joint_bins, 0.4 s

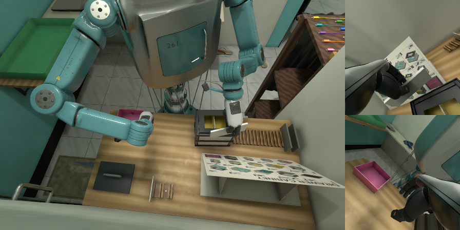R joints 58 57 -81 109 101 -86 -106, 276 -243 164, 0 0 -100, -90 44 0, 48, tips 15 15 124, 21 78 125, 4 78 125. L joints 35 12 -49 115 6 -96 38, 445 40 238, 6 5 -100, -97 24 -5, 2, tips 15 -38 124, 21 -55 125, 4 -55 125. Torso joints 420. Base. Camera 635 -239 878, -46 14 -88, 40 91 -6

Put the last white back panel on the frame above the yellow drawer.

128 128 128 128 128 128 128 127 128 128 128 128 128 128 128 128 128 125 129 122 128 146 140 108 0 128 128 128 128 128 128 128 128 128 128 128 128 128
